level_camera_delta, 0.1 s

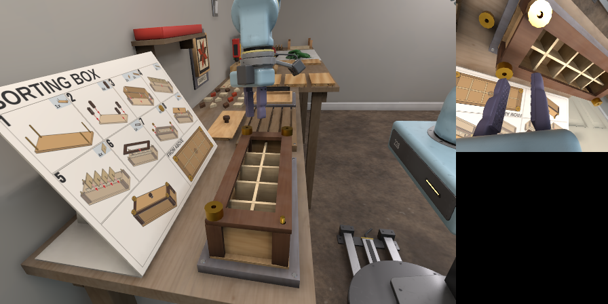R 55 171 506, 0 98 -19, 55 -16 -82, 29. Base. Camera 297, -3 46 89, 100 7 0

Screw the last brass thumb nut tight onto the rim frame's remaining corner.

R511500528498454510500
